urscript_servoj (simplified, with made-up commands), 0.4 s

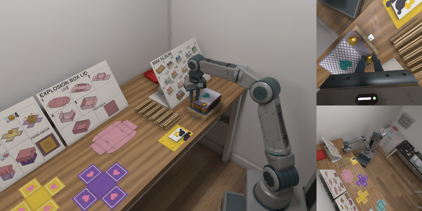R joints 57 27 31 72 -14 84 33, 494 -332 100, 0 0 -100, 87 49 0, 23. Torso joints 229. Base. Camera 363 725 924, 24 -74 -63, -96 -27 -5
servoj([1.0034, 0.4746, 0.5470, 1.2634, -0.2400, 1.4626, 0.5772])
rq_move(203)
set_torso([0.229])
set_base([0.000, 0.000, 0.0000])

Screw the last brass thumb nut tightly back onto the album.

servoj([0.8867, 0.4520, 0.3588, 1.2582, -0.1522, 1.4533, 1.5130])
rq_move(214)
set_base([0.000, 0.000, 0.0001])
